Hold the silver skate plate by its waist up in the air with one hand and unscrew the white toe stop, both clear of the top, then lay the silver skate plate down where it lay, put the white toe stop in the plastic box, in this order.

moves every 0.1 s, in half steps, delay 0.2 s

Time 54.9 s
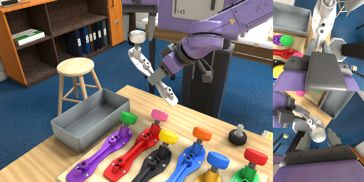C533 R497564421492599506400492503060e457518488 L509593412446574540560500580030e614515397

R501498502489636508500
R500498500489634508500
R500498500489634508500e531448515
R500500500489634508500
R501500502490634507500e534454512
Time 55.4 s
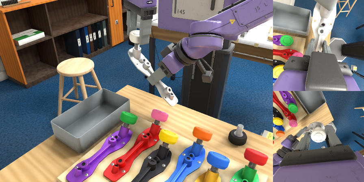C533 R497564421492599506460491591060e462505491 L509593412446574540560500580030e614515397

R500500500490636507500
R500498500489636508500
R500498500489636508500e551454512
R501498502489634508500
R501500502489634508500
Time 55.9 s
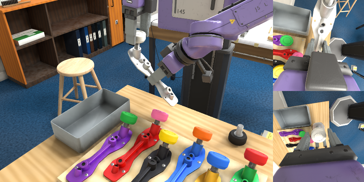C533 R497564421492600506565500576060e472493494 L509593412446574540560500580030e614515397

R500500500489634508500e562464506
R500500500490636507500
R500498500490636507500
R498498501489636508500e572476504
R501498502489634508500
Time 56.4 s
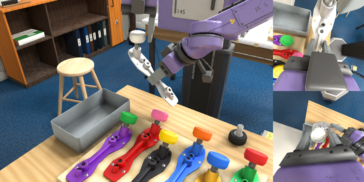C533 R497564421492600506596509475060e486484496 L509593412446574540560500580030e614515397

R501500502489634508500
R500500500489634508500e552492499
R500500500489634508500e522498499
R498500501490626507500e503500500
R498500501494586505500
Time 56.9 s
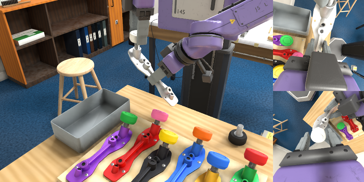C533 R497564421492600506519507402060e503480496 L509593412446574540560500580030e614515397

R500498500497540502500
hold
hold
hold
R500500503505450496483e464502502
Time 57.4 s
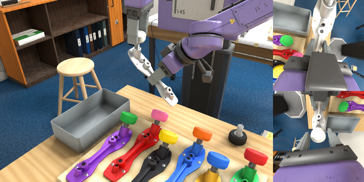C533 R497564421492600506459502409060e504480496 L509593412446574540560500580030e614515397

R500500503508400494500
R498498501510370493500
R498498501511364492500e423520500
R500498500511364492495
R502498499510364490500
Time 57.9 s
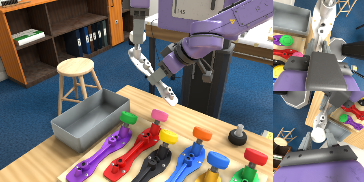C533 R497564421492599506510506401048e496481497 L509593412446574540560500580030e614515397

R500498500510366490500e429534495
R501496502511366492500
R501496502511366492500e434544492
R501498502513364490500
R500498500513364490500
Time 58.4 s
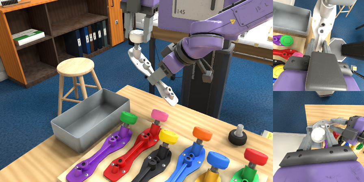C533 R497564421492600505593510466048e479488496 L509593412446574540560500580030e614515397

R500498500513364490500e449550488
R501498502510366490500
R501498502510366490500e458554486
R501498502511366492500
R503498500511364492500e468556484
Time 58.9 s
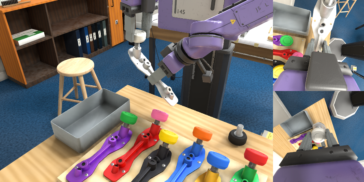C533 R497563421492600505572502570048e466499493 L509592412446574540560500580030e614515397

R503498500513364490500
R501498502513364490500e474556485
R501498502511366492500
R501498502511366492500e483556483
R501498502511364492500
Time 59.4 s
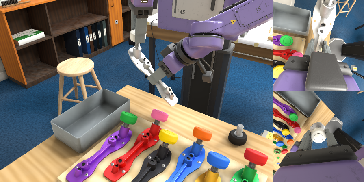C533 R497563421492600506469492595048e459511490 L509592412446574540560500580030e614515397

R501498502511364492500e490556483
R501498502511364492500
R501498502511364492500e495556484
R500498500511364492500e499542486
R500498500511366492500e501520492
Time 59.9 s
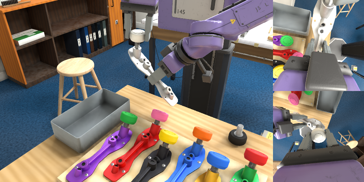C533 R497563421492600506401491513048e456524486 L509592412446574540560500580030e614515397

R501498502511366492500e500508497
R501498502510372493500
R501498502506414495500
R500498500503460498500
hold
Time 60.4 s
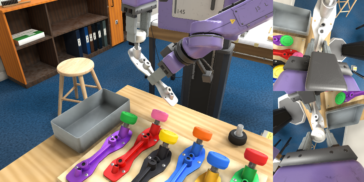C533 R497563421492600506444500417047e456531484 L509593412446574540560500580030e614515397

hold
hold
R500498503497550502513
R500498503492600506500
R501498502489630508500e500448517
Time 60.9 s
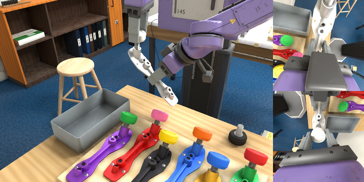C533 R497563420492599506459502409047e456533483 L509593412446574540559500580030e614515397

R501500502489636508500
R501500502489636508500
R500498500489636508500e509446518
R500498500488634507500
R500500500489634506500
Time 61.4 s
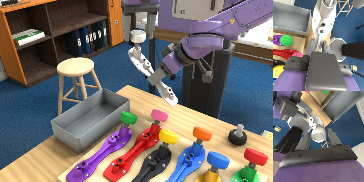C533 R497563421492599506402493481061e456521487 L509593412446574540560500580030e614515397

R500500500490636507500e519446516
R500500500490636507500
R500498500489634508500e525450514
R501498502489634508500
R501498502489636508500e534450512
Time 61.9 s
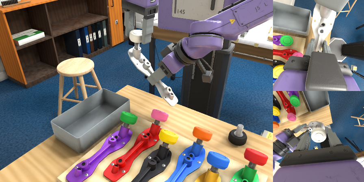C533 R497563421493600506441491580060e460508491 L509593412446574540560500580030e614515397

R501500502490636507500
R500500500490634507500
R500500500490634507500e547452510
R500498500490636507500
R501498502490636507500e554458510
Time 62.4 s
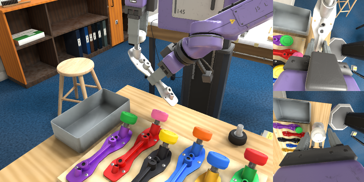C533 R497564421493600506546498589060e469496494 L509593412446574540560500580030e614515397

R498498501490636510500
R500500500490634510500e562464506
R500500500489634508500
R501500502489634506500
R501498502490636507500e570476503
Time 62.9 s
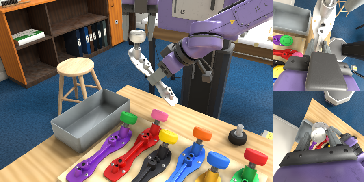C533 R497564421492600506600508497060e483486496 L509593412446574540560500580030e614515397

R500498500490636507500
R500498500489636508500
R500500500489634508500e554492500
R501500502489634508500e524498499
R498500501490626507500e504500499
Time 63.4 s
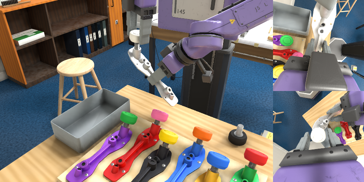C533 R497564421493600506540508409060e500480496 L509593412446574540560500580030e614515397

R498500501494586505500
hold
hold
R501498502500500500500
hold
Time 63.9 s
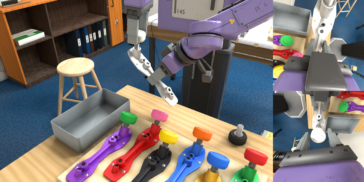C533 R497564421492600506460502408060e504480496 L509593412446574540560500580030e614515397

R500500500500492500483
R500500500503450498500e466504501
R501500502508404494500
R500498500510374493500
R498498501511366492500e423520500
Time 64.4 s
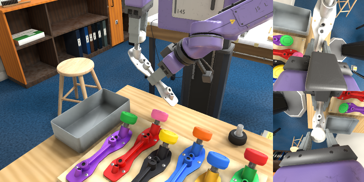C533 R497564421492600505469503405047e502480496 L509593412446574540559500580030e614515397

R500498500511364492495
R501498502511364492500
R501498502510366490500e429536495
R501498502510366490500
R500498500511364492500e433544490
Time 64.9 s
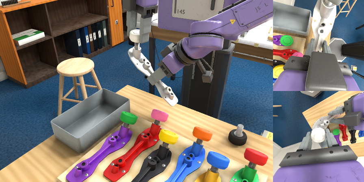C533 R497563421492600505569510429047e485484496 L509593412446574540560500580030e614515397

R500498500511364492500
R502498499511366492500e446548488
R503498500511366492500
R501498502511364492500e455554486
R501498502511364492500
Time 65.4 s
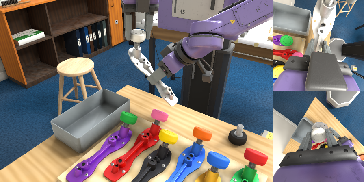C533 R497563421492600505595506532047e470494494 L509593412446574540560500580030e614515397

R501498502511364492500
R501498502511366492500e468554484
R501498502511364492500
R500498500511364492500
R500498500511364492500e480556483
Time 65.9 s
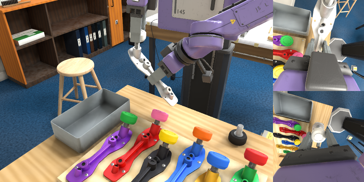C533 R497563421492600505513496599047e461506491 L509592412446574540560500580030e614515397

R501498502511366492500
R501498502511366492500e485560483
R501498502511364492500
R501498502511364492500
R501498502511364492500e495554484
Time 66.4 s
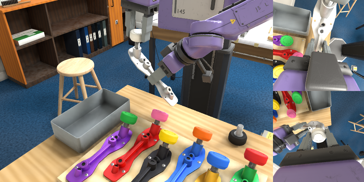C533 R497563421492600506417490555047e456519487 L509592412446574540560500580030e614515397

R501498502511366492500e499540486
R500498500511366492500e501520492
R500496500511364492500e500508497
R501496502510372493500
R501496502506414495500
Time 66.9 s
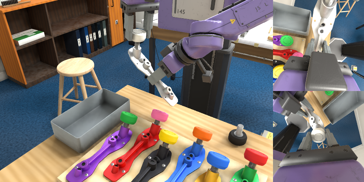C533 R497563421492600506414496449047e456530484 L509593412446574540560500580030e614515397

R501498502503460498500
hold
hold
hold
R501500502
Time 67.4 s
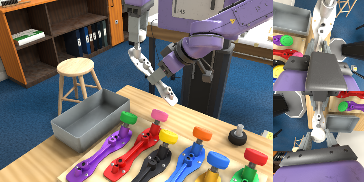C533 R497563421492600506459502409047e456533483 L509593412446574540560500580030e614515397

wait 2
R500498500
R500498500500502500513
R500498500498536501500
R501496502494584505500
R500498503490620507500e499452516
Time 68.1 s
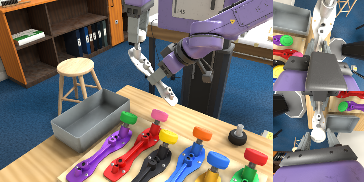C533 R497563421492600506457502410061e456533483 L509593412446574540560500580030e614515397

R500498503489632508500
R500500500488634507500
R500498500488636507500e507446517
R500500500490636507500
R498500501490636507500e515448517
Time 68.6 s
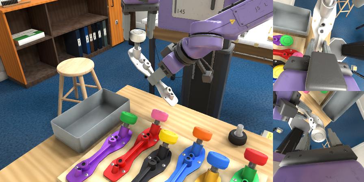C533 R497563421492600506401493485060e456522487 L509593412446574540560500580030e614515397

R500500500490634507500
R501498502489634508500e519450516
R501498502489636508500
R501500502489636508500
R500500500490636507500e532448513
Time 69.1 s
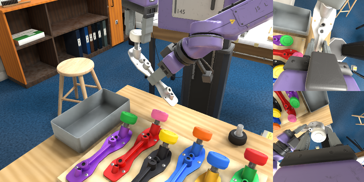C533 R497563421492600506444491583060e460509490 L509593412446574540560500580030e614515397

R500498500490634507500
R500500500490634507500e538454511
R498500501490634507500
R500500503490636507500
R501498502489636508500e553456511
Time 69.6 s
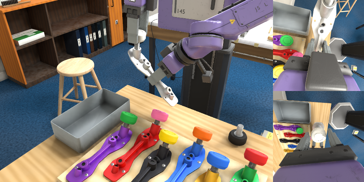C533 R497563421493600506550499586060e468497494 L509593412446574540560500580030e614515397

R501498502489636508500
R500500500490634507500
R500500500490634507500e565464504
R500498500490634507500
R500498500490636507500
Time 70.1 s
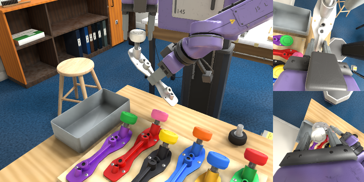C533 R497563421493600505599508492060e481486496 L509593412446574540560500580030e614515397

R500498500490636507500e573480501
R500500500489634508500
R501500502489634508500e564490500
R500500503490634507500e539494499
R501498502490634507500e512498499
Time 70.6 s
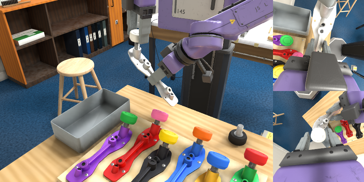C533 R497563421493600505536508407060e498480497 L509593412446574540560500580030e614515397

R500500500492600506500e497500500
R500500500495552504500
hold
hold
hold
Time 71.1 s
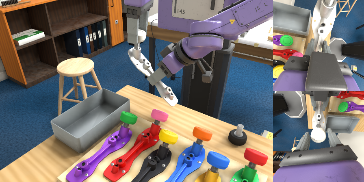C533 R497563421492600505460502409060e503479497 L509593412446574540560500580030e614515397

R500500500505450496483
R498500501508400494500e441510501
R498500501510370493500
R498498501511366492500e423520500
R501498502511364492495
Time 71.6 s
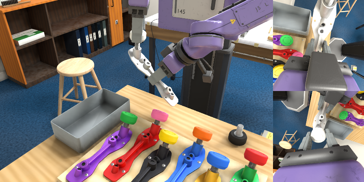C533 R497563421492600505499505400047e498480497 L509593412446574540560500580030e614515397

R501498502511364492500e425532496
R501498502511364492500
R500498500511366492500
R500498500511366492500e436544490
R501498502511366492500
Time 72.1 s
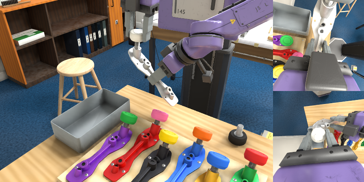C533 R497563421492600505589510456047e481486496 L509593412446574540560500580030e614515397

R501498502511364492500
R501498502511364492500e452550488
R501498502511364492500
R500498500511366492500e459554485
R500498500513366490500
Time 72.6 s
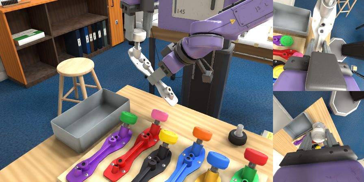C533 R497563421492600505579503561047e468496494 L509592412446574540560500580030e614515397

R500498500511364492500e468556484
R501498502511364492500
R501498502511364492500e475556486
R501498502511366492500
R501498502511366492500e483556483
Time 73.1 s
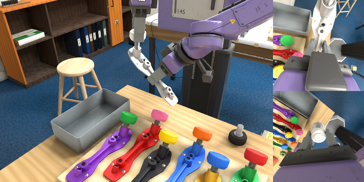C533 R497563421492600505480493598047e460509490 L509592412446574540560500580030e614515397

R501498502511364492500
R501498502511364492500e490558483
R501498502511364492500
R500498500511366492500
R500498500511366492500e498530491
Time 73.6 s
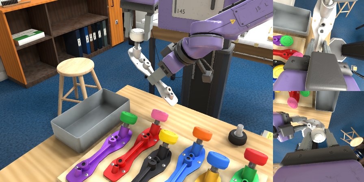C533 R497563421492600505403491524047e456522487 L509593412446574540560500580030e614515397

R501498502511364492500e499518496
R501496502511364492500e501516494
R501496502510372493500
R500496500506414495500
R500498500503460498500
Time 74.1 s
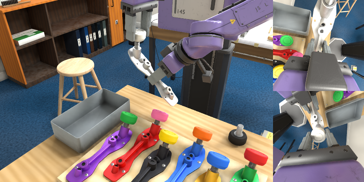C533 R497562421492600505436499423047e455530484 L509592412446574540560500580030e614515397

hold
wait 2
R501500502
hold
hold
R500498500
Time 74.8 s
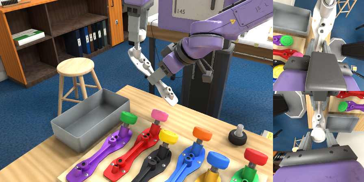C533 R497563421492600505459502409047e456533483 L509593412446574540559500580030e614515397

R500498500500502500513
R500498500498536501500
R501496502494584505500
R500498503490620507500e499452516
R500498503489632508500
R501500502490634507500
